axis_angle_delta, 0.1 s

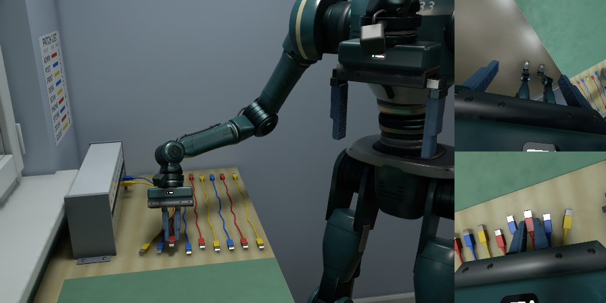R 430 -382 38, 35 35 -87, 72 -70 0, 14. L 524 181 426, 0 0 -100, 0 -100 0, 110. Base. Camera 1074 430 615, -68 -65 -33, -68 73 -4

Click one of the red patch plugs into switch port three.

right position: -0.2 -2.0 2.0; rotation: 0.00 0.00 -1.00 8.0; gripper: 0.0
left position: 0.0 0.0 0.0
base: 0.0 0.0 0.0
